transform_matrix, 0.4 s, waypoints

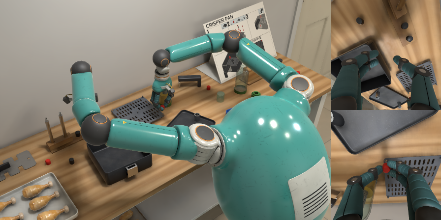R 486 92 66, 0 1 -100, -1 100 1, 9, tips 0 -15 145, 12 11 146, -12 12 146. L 507 416 123, 0 1 -100, 85 -53 -1, 33, tips 0 26 145, 12 -24 147, -12 -24 147. Base. Camera -568 810 1068, 64 -44 -63, -58 -81 -2
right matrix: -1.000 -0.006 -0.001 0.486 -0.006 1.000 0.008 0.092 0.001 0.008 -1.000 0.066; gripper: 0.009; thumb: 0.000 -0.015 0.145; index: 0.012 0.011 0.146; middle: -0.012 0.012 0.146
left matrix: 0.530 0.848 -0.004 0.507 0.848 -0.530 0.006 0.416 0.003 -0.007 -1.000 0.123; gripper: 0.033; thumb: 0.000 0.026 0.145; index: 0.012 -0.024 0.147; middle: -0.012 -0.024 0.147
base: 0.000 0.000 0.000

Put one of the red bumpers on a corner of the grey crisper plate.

right matrix: -1.000 -0.006 0.000 0.484 -0.006 1.000 0.010 0.091 0.000 0.010 -1.000 0.056; gripper: 0.000; thumb: 0.000 -0.005 0.141; index: 0.012 0.003 0.143; middle: -0.012 0.004 0.143
left index: 0.012 -0.024 0.146
